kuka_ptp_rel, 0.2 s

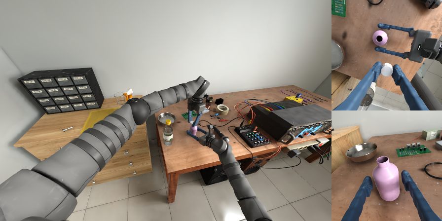R joints 20 13 -19 81 -134 39 -51, 697 -87 43, 74 57 -36, 61 -79 1, 71. L joints 84 -5 -80 47 -139 114 142, 635 -60 186, 0 -1 -100, -78 -62 0, 25. Camera 105 16 679, 77 14 -62, 18 -98 0

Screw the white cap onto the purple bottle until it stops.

R: PTP_REL {A1 0.06, A2 -0.11, A3 0.03, A4 -0.17, A5 0.04, A6 -0.03, A7 -0.15}
L: GRIP(0.0)
